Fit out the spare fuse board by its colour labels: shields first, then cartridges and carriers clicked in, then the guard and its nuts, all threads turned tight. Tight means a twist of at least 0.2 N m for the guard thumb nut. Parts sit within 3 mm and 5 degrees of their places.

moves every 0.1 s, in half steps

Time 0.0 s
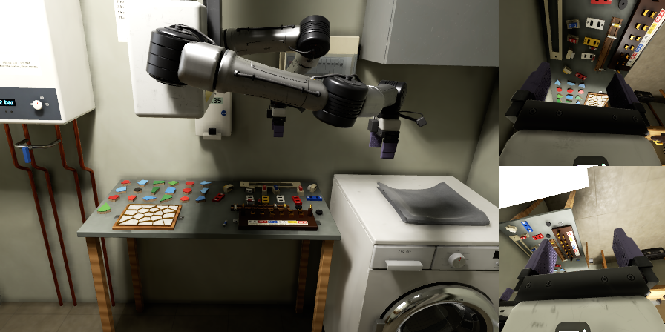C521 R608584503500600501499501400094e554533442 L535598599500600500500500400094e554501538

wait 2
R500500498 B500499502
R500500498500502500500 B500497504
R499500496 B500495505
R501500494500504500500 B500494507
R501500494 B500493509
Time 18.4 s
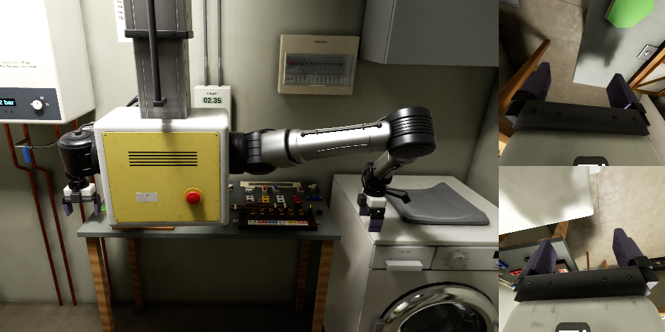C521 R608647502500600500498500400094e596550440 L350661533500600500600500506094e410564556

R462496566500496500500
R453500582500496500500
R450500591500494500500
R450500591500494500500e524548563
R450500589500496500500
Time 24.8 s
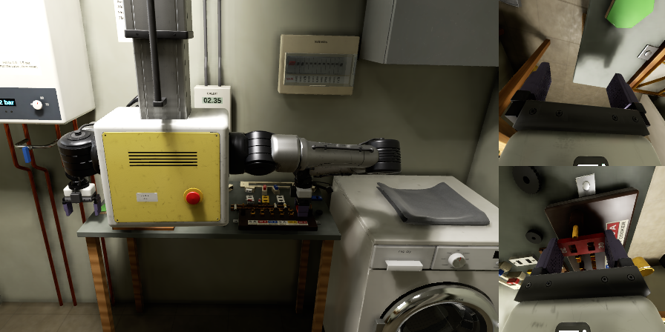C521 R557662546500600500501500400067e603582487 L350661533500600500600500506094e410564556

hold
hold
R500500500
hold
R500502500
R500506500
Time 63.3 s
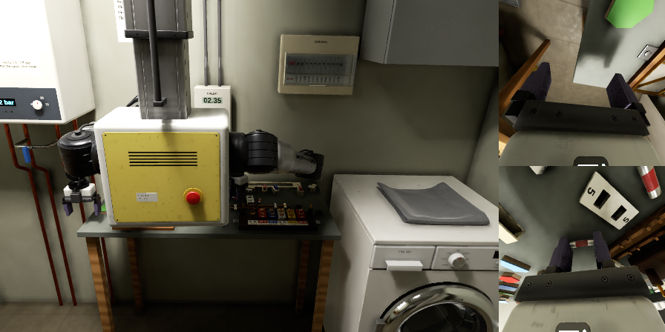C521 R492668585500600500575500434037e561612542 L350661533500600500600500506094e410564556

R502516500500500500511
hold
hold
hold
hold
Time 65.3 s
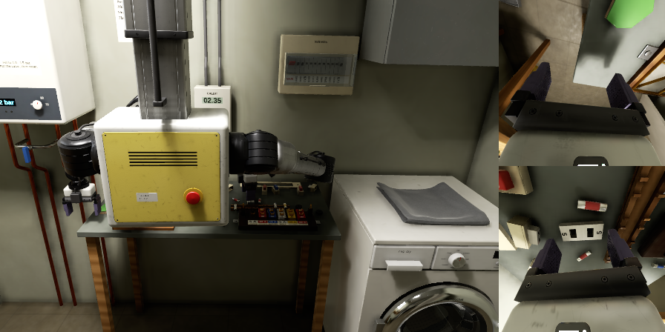C521 R506666586500600500518500402078e569611535 L350661533500600500600500506094e410564556

R515506501500518500500
R508504500500510500500
R502502500
hold
hold
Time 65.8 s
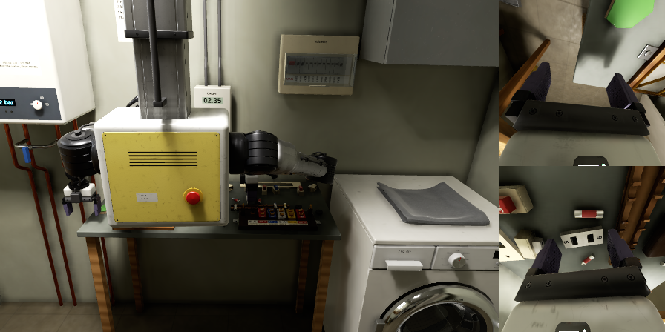C521 R508667586500600500510500400078e570612534 L350661533500600500600500506094e410564556

R498512500
R498524498
R498526498
R500520500
hold
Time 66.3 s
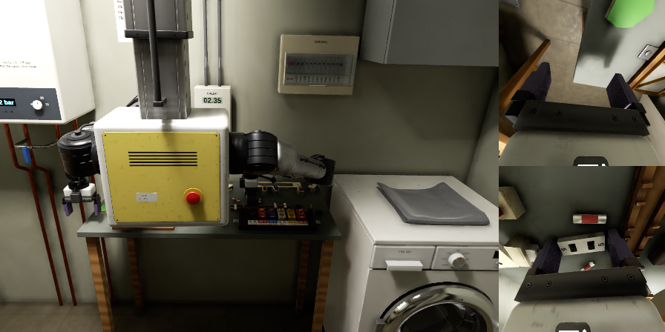C521 R508672586500600500510500400078e569614534 L350661533500600500600500506094e410564556

R500502500
R500500500500500500486
hold
hold
hold
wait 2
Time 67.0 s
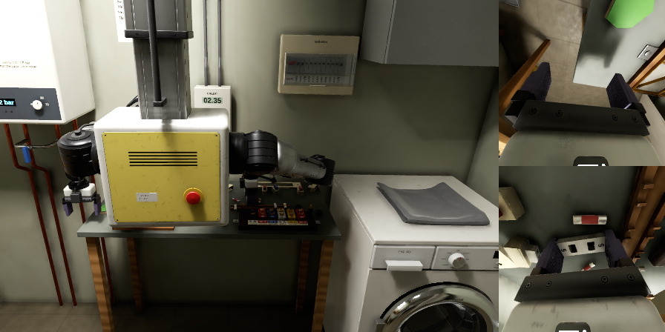C521 R508672586500600500510500400067e569614534 L350661533500600500600500506094e410564556

R500496500
R500476498
R501450496
R502432479500502500500
R502430457500504500500
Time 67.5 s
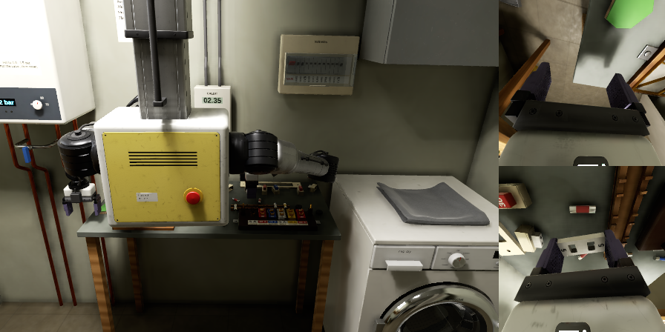C521 R508661583500600500509500400067e572610534 L350661533500600500600500506094e410564556

R502452428500504500500
R504480405500506500500
R504498395498506500500
R504502395498506500500
R505502399498506500500
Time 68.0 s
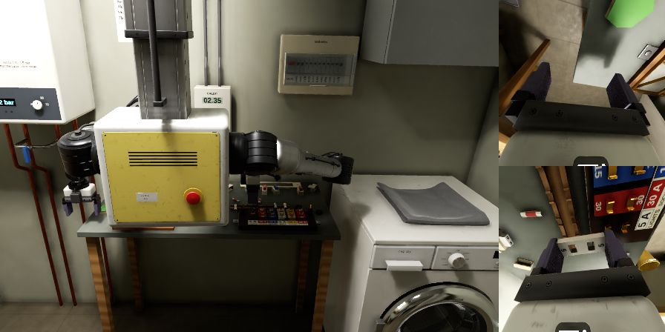C521 R509656558500600500504500400067e582607524 L350661533500600500600500506094e410564556

R504504405500506500500e528490464
R502518435500504500500e517498474
R499528465
R500520488
hold
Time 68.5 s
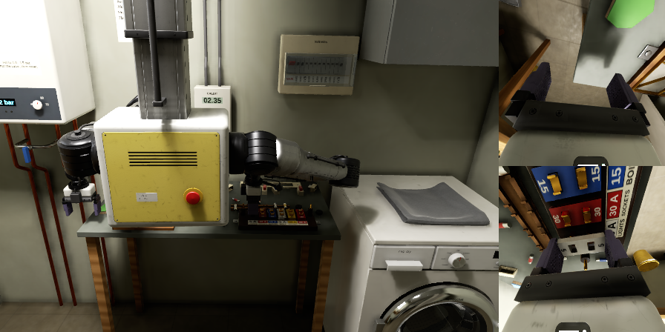C521 R510660546500600500501500400067e586608517 L350661533500600500600500506094e410564556

hold
R500500500
hold
R498502500
R500504500
R500506500
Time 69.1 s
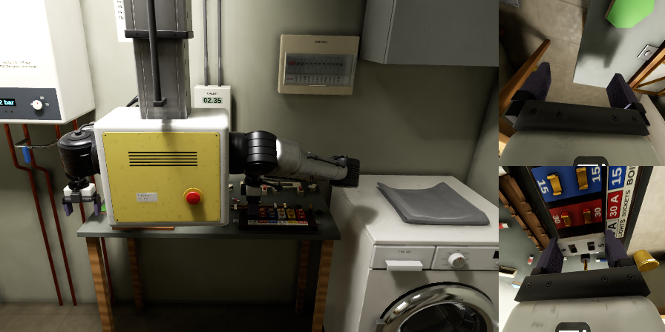C521 R510660546500600500501500400067e586608517 L350661533500600500600500506094e410564556

R500508500
R500512500
R500514500
R500510500
hold
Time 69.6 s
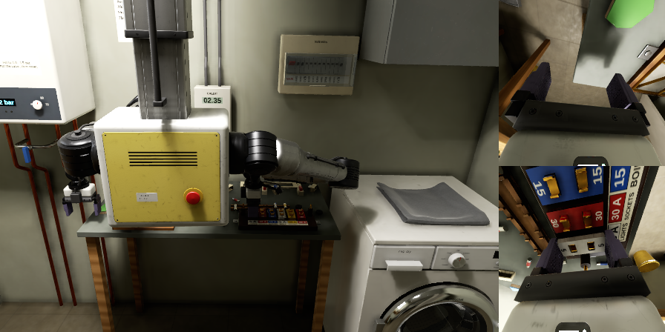C521 R510663546500600500501500400067e586609517 L350661533500600500600500506094e410564556

hold
hold
R500506500
R500512500
R500514500
R500512500500500500510
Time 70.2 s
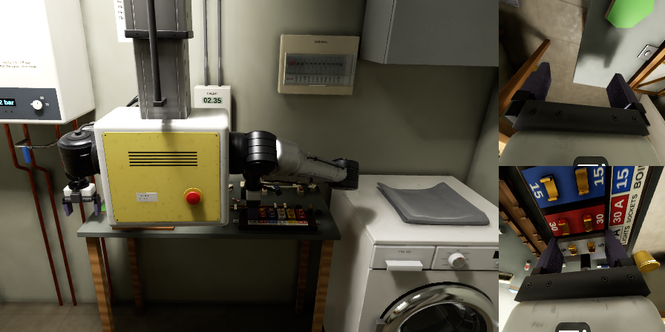C521 R510665546500600500501500400067e585610517 L350661533500600500600500506094e410564556

R500506500500500500508
R500502500
hold
hold
hold
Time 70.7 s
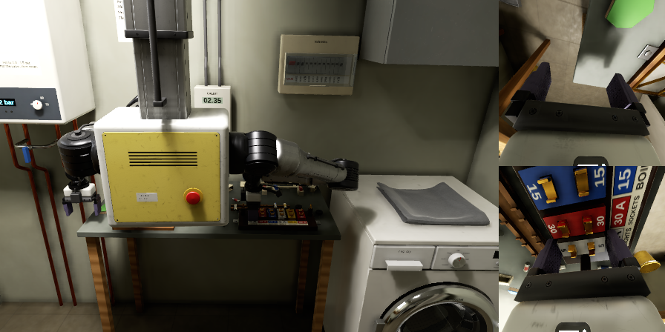C521 R510666546500600500501500400075e585610517 L350661533500600500600500506094e410564556

R500496500
R500476502
R502458510500502500472
R510458539500504500500
R517470568500506500500
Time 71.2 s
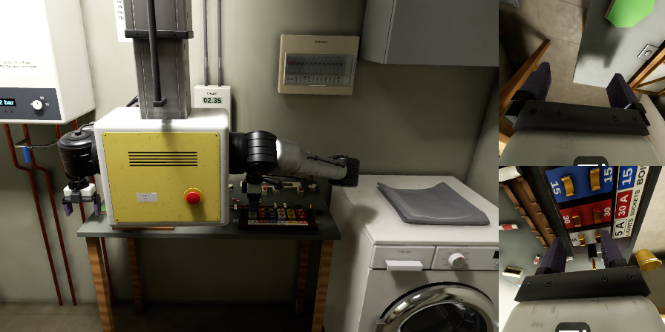C521 R511659551500600500499500400053e586607518 L350661533500600500600500506094e410564556

R521484590500506500500
R521494598500508500500
R521500598500508500500
R522504595500508500500
R520518582500506500500
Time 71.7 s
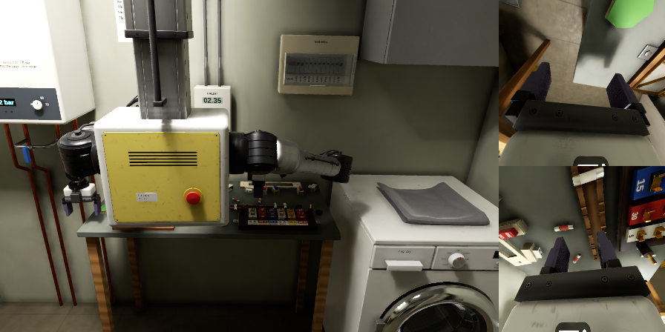C521 R516658574500600500493500400047e581606525 L350661533500600500600500506094e410564556

R514532562502504500500
R509540535
R502540512
R500524502
R500508500
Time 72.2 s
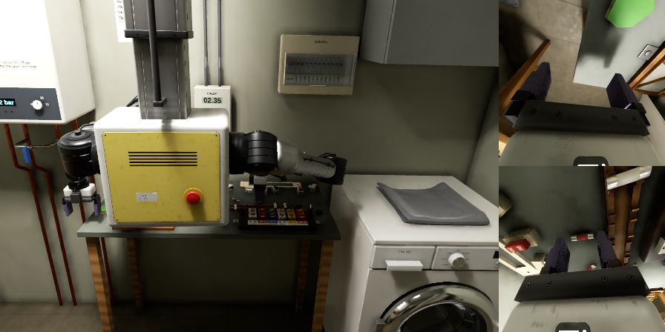C521 R518666583500600500491500400047e577610528 L350661533500600500600500506094e410564556

hold
hold
R500510498
R500520498498502500500
R498522498
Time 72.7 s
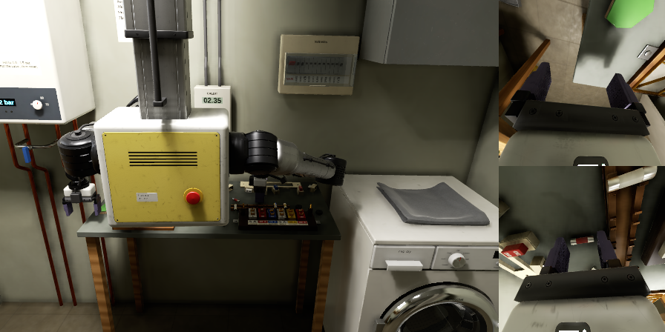C521 R518669583500600500490500400047e577611528 L350661533500600500600500506094e410564556

R498516498500500500500
R500508500
hold
hold
R500500500500500500480
hold
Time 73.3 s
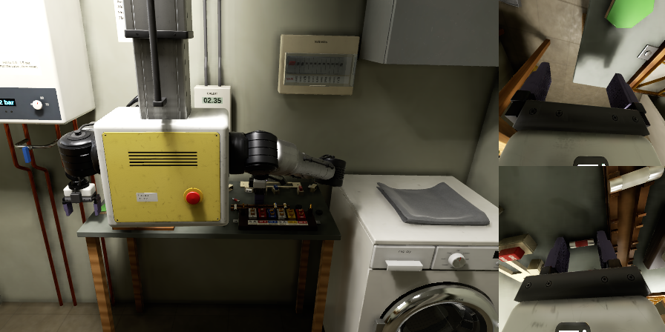C521 R518670583500600500491500400047e577611528 L350661533500600500600500506094e410564556

hold
hold
hold
hold
R500496500
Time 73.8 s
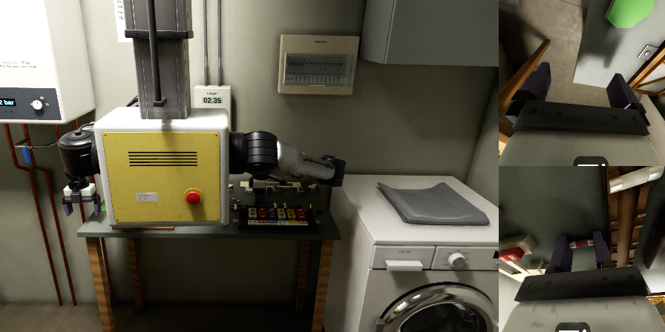C521 R518670583500600500491500400037e577611528 L350661533500600500600500506094e410564556

R500476500
R504452497
R519436484
R536434467500498500500
R555458447500496500500
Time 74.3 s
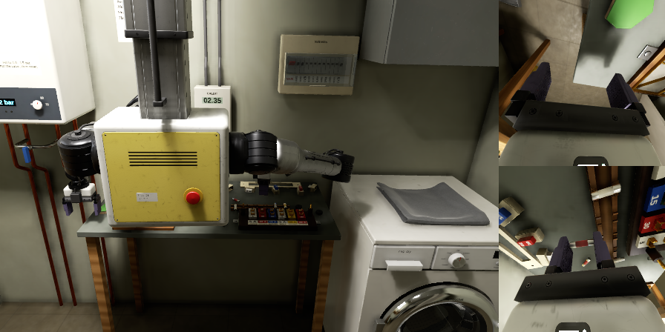C521 R523657578500600501492501400037e582605525 L350661533500600500600500506094e410564556

R567486434500494500500
R574500429498494500500
R576500428498494500500
R574500431500494500500
R574502429500494500500
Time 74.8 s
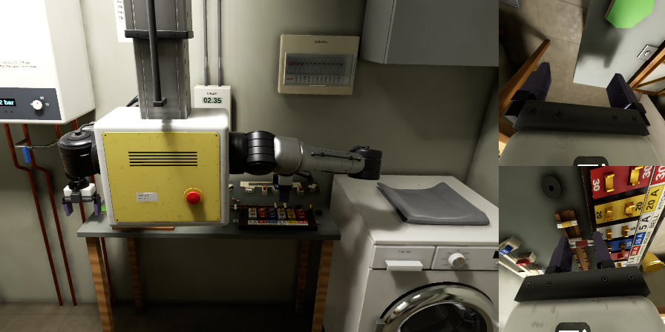C521 R543656559500600501497501400037e597594504 L350661533500600500600500506094e409564556

R572502429498496500500
R569502434498496500500
R554508451500496500500
R533516469
R513514485
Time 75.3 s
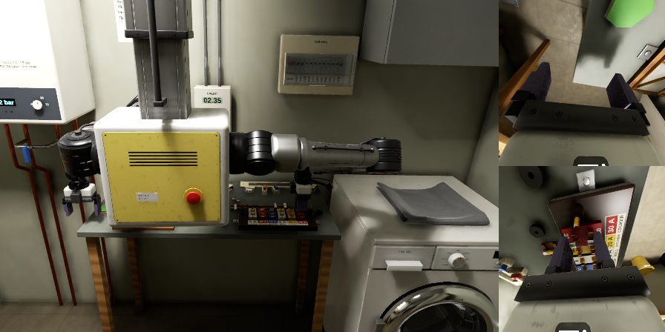C521 R557659546500600500500500400037e603582487 L350661533500600500600500506094e409564556

hold
hold
hold
R500502502
R500506502500498500500
R500510500
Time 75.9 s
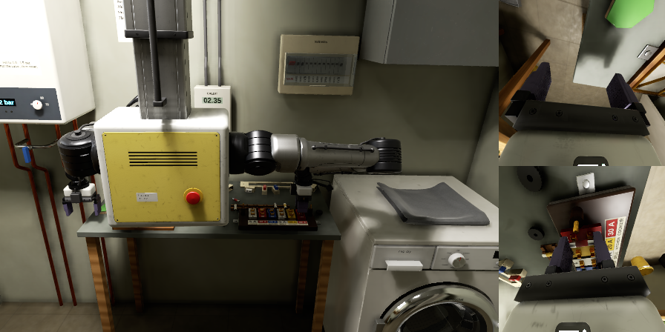C521 R557659546500600500501500400037e603582487 L350661533500600500600500506094e410564556

R498514500
R498514500
R498516498
R498516498
R498516498
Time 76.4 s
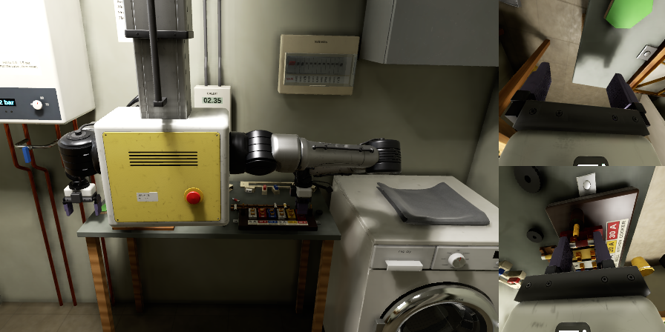C521 R557661546500600500501500400037e603582487 L350662533500600500600500506094e410564556

hold
hold
R498504498
R498498500
hold
R498496500
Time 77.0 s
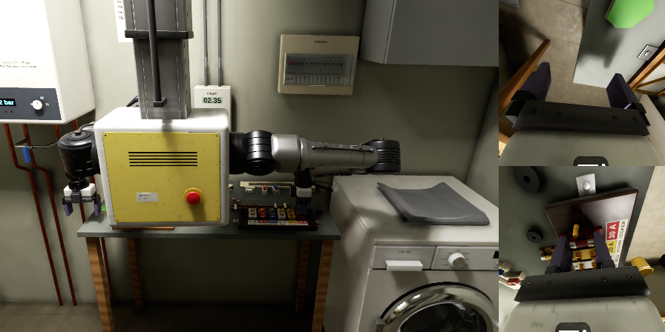C521 R557661546500600500501500400037e603583487 L350662533500600500600500506094e410564556

hold
hold
R498496500500500500510
R498496500500500500509
hold
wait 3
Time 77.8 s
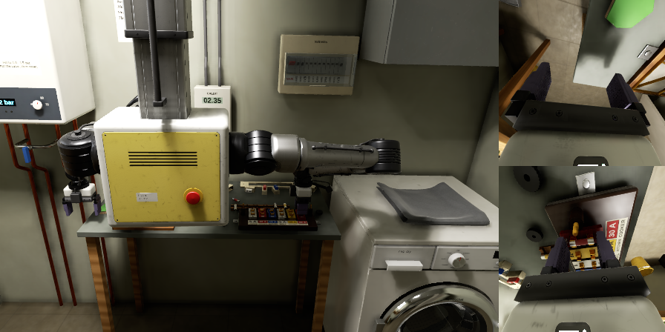C521 R557661546500600500501500400046e603583487 L350661533500600500600500506094e410564556

R499492504
R492478514
R479476537
R462488566500500500503
R453500584e474554576
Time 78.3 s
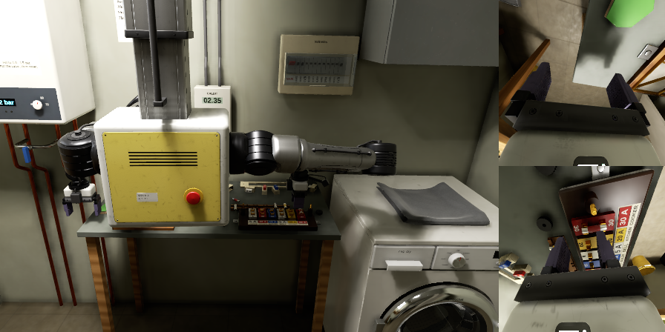C521 R553657554500600500501500400046e602587493 L350662533500600500600500506094e410564556

R451510585e467550582
R463520564
R480534534
R494532511
R500518500500498500500
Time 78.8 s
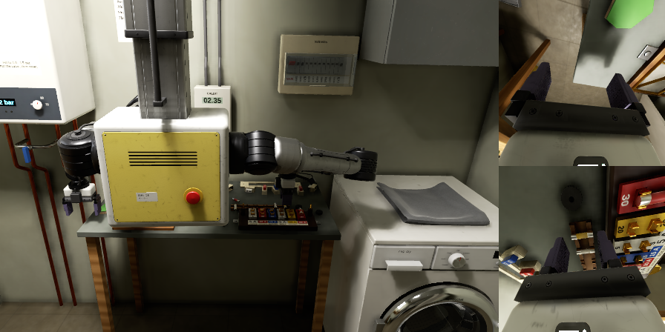C521 R545663568500600500501500400049e595597507 L350661533500600500600500506094e410564556

R502504500
hold
hold
R498508500500502500500
R498518500
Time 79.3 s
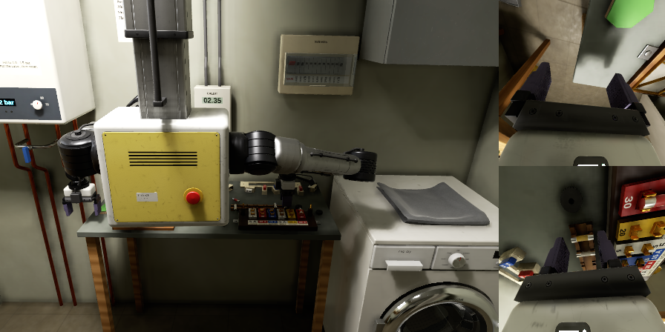C521 R545665568500600500501500400049e595597507 L350661533500600500600500506094e410564556

R498520498500502500500
R500516498
hold
hold
R500500502500500500479
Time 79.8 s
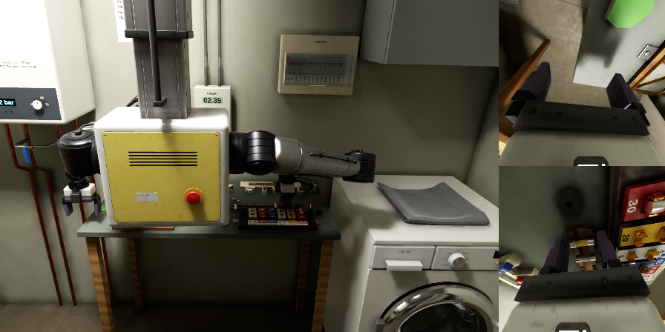C521 R545667568500600500500500400049e594599507 L350661533500600500600500506094e410564556

hold
R500500500
hold
hold
hold
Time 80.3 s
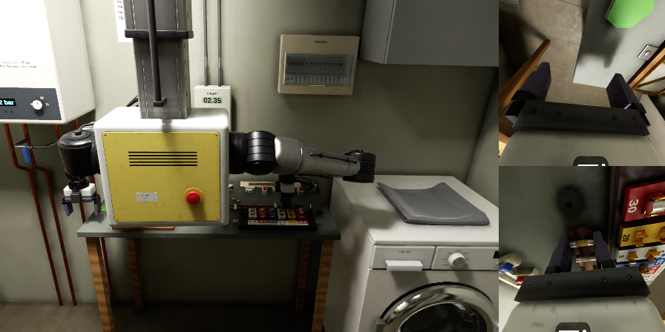C521 R545667568500600500500500400037e594599507 L350661533500600500600500506094e410564556

R500496500
R500478498
R501458494
R504448469
R509450441
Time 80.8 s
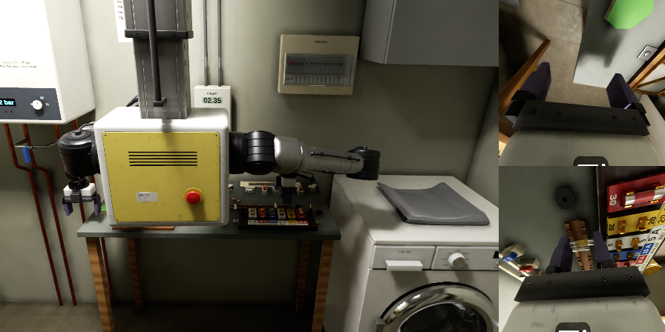C521 R545660565500600500500500400037e596595505 L350661534500600500600500506094e410564556

R513470418
R514494412
R509510431
R504518456500498500500
R502514481
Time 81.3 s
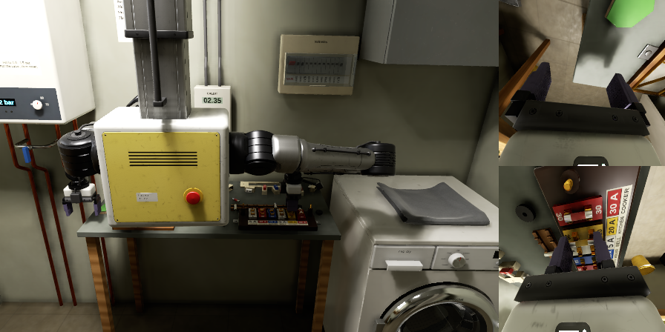C521 R548659546500600500501500400037e602586492 L350661533500600500600500506094e409564556

hold
hold
hold
hold
R500504500
R500510500
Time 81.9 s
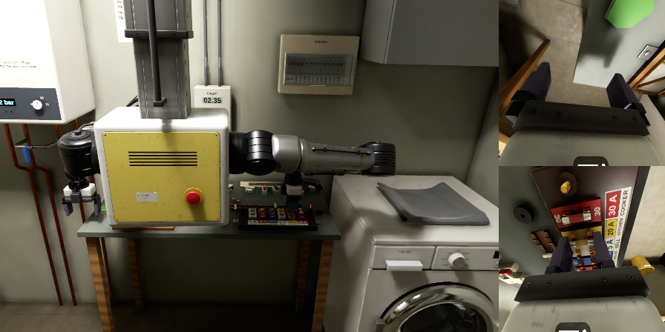C521 R548659546500600500501500400037e602586491 L350661533500600500600500506094e410564556

R500514500
R500514500
R500516498
R500518498
hold
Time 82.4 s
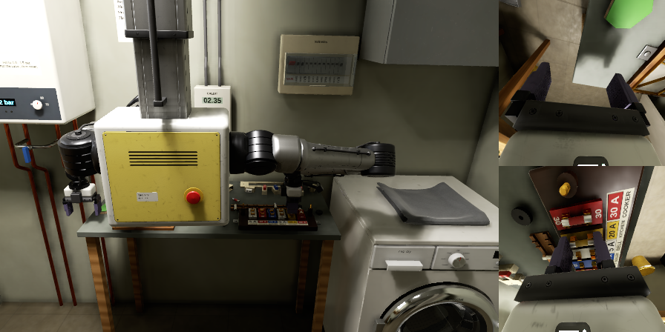C521 R548661546500600500501500400037e602587492 L350662533500600500600500506094e410564556

hold
hold
R500506498
R500500498
R500498498
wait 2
R500498500500500500510
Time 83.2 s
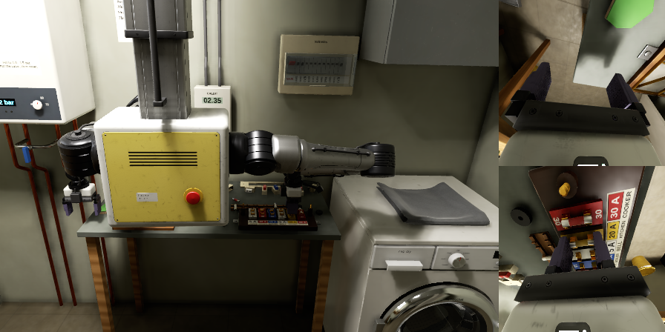C521 R548661546500600500501500400037e602587492 L350661533500600500600500506094e410564556

R500498500500500500509
hold
R500498500
R497490505
R490478514
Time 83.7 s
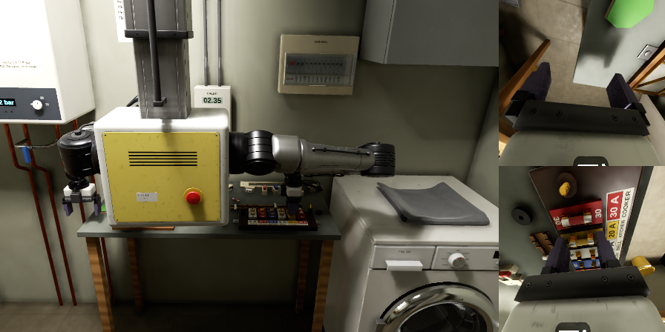C521 R548660546500600500501500400046e602587492 L350661533500600500600500506094e410564556

R477476537
R460488567
R449500583498498500503
R447510586e459550583
R462522564e465534564
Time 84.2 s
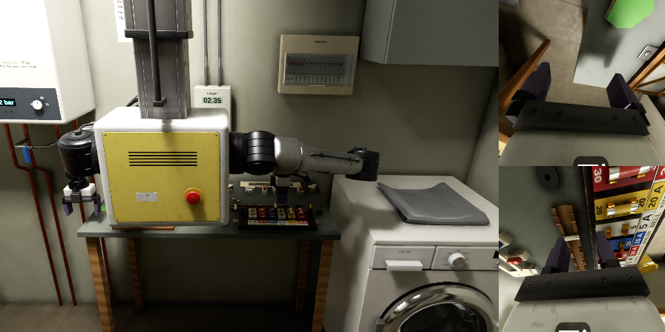C521 R537658563500600499502499400046e595597507 L350661533500600500600500506094e410564556

R480534534
R494532511
R498518500
hold
hold
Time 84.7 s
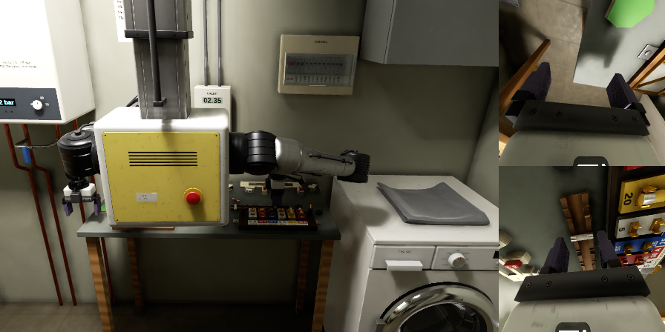C521 R534664568500600499502499400049e592601512 L350661533500600500600500506094e410564556

hold
hold
hold
R500510500500502500500
R500518500
R498520498500502500500
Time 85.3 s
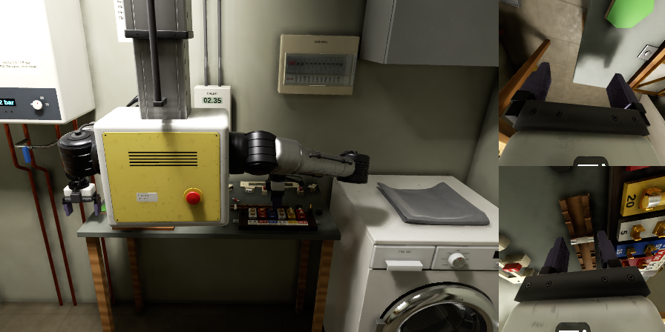C521 R534666568500600500501500400049e591602512 L350661533500600500600500506094e410564556

R498516498
hold
hold
R502500500502500500479
hold
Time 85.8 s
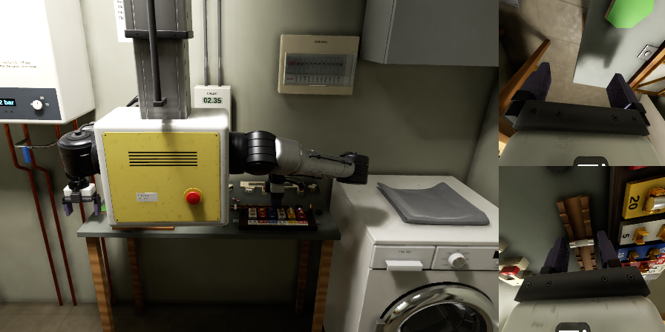C521 R534668567500600500500500400049e591602512 L350661533500600500600500506094e410564556

R500500500500500500500
hold
hold
hold
R500496500
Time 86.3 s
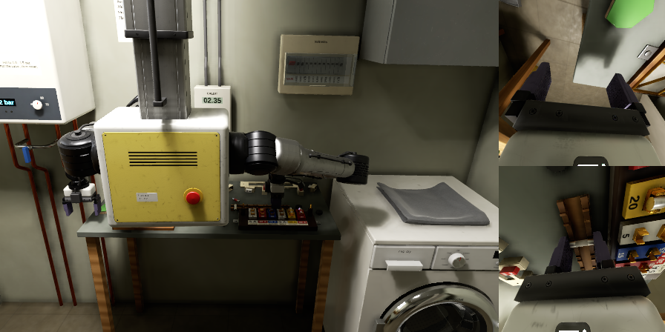C521 R534667568500600500500500400037e591602512 L350661533500600500600500506094e410564556

R500478500
R503458493
R506448468
R511452441
R515470420
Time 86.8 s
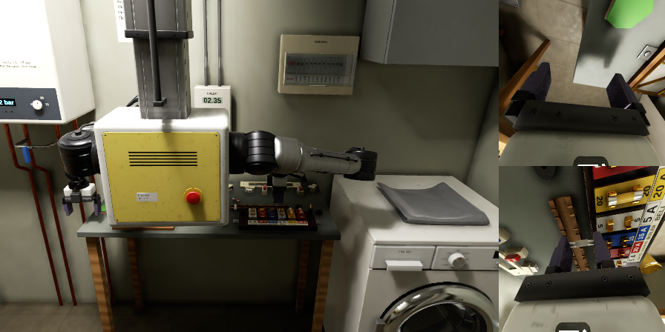C521 R536656559500600501500501400037e595597507 L350661533500600500600500506094e410564556

R516492411
R511510431
R506518458
R502512481
hold
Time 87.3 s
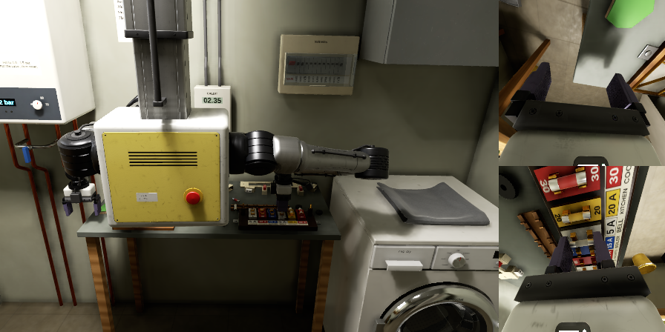C521 R538658546500600500500500400037e600591497 L350661533500600500600500506094e410564556

hold
hold
R500504502
R500506502
R500510500
R500514498
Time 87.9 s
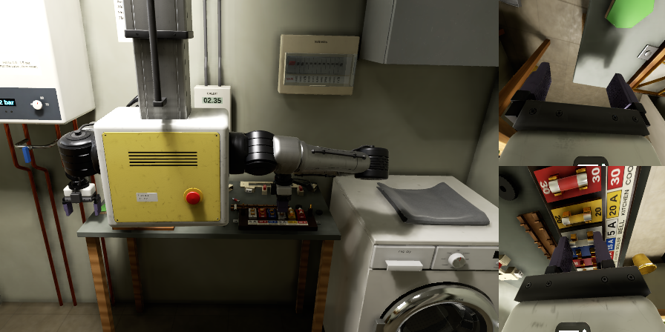C521 R538660546500600500500500400037e600592497 L350661533500600500600500506094e410564556

R500516498
R500516498
R500516498
R499516496
hold
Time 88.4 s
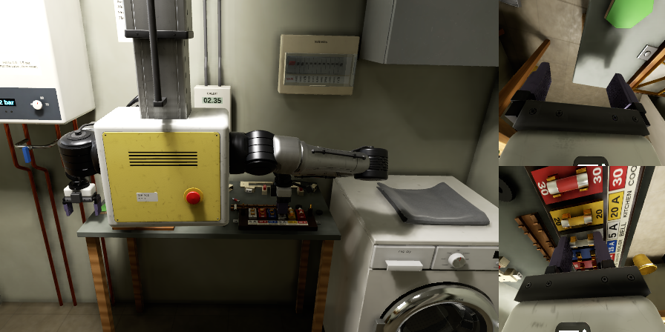C521 R538661546500600500500500400037e600592497 L350662534500600500600500506094e410564556

hold
R500506498
R500500498
R500498498
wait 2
R500498498500498500510
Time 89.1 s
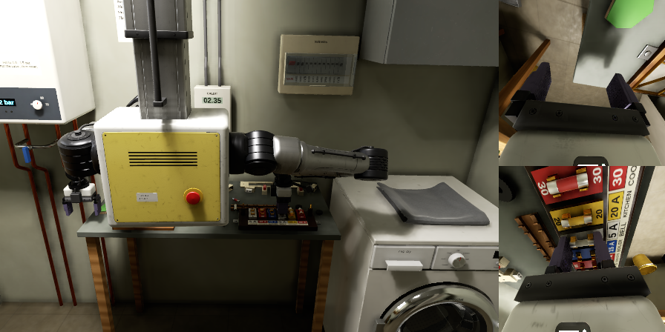C521 R538661546500600500500500400037e600592497 L350661533500600500600500506094e410564556

R500498498500498500509
R500498498500500500500
hold
hold
hold
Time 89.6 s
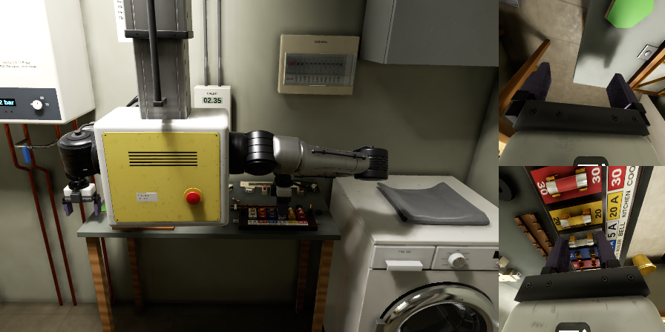C521 R538661546500600500501500400046e600592497 L350661533500600500600500506094e410564556

R500486500
R500462500
R485440499500502500500
R462428495500504500503
R435442488500506500500
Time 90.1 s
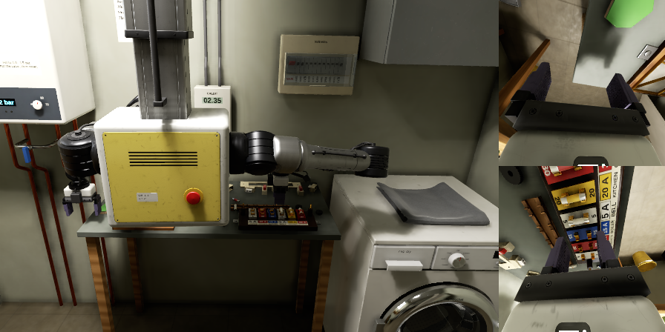C521 R533648545500600501499501400046e600590498 L350661533500600500600500506094e410564556

R409472485500510500500
R395494484498512500500e455554584
R390500480500512500500
R392504480500512500500
R394510480500512500500
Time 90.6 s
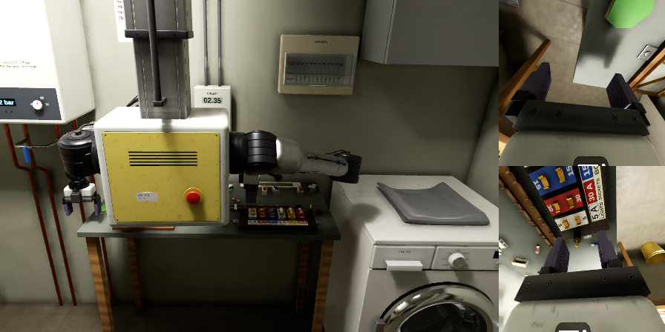C521 R505646540500600500488500401049e587604519 L350661533500600500600500506094e410564556

R397524481500512500500
R403542484500510500500
R424558486500508500500
R447566490500506502500
R468564494500504502500
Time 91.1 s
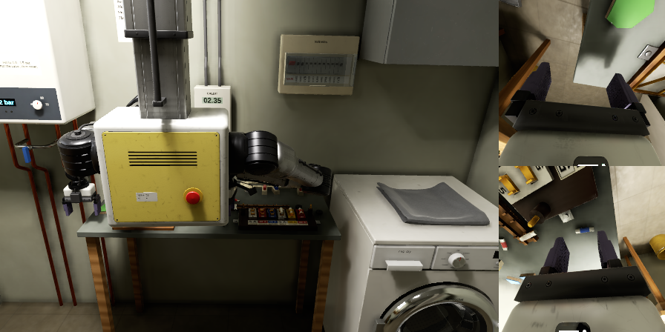C521 R485660536500600500480500402049e567622531 L350661533500600500600500506094e410564556

R485556497500502500500
R496538499
hold
hold
hold
hold
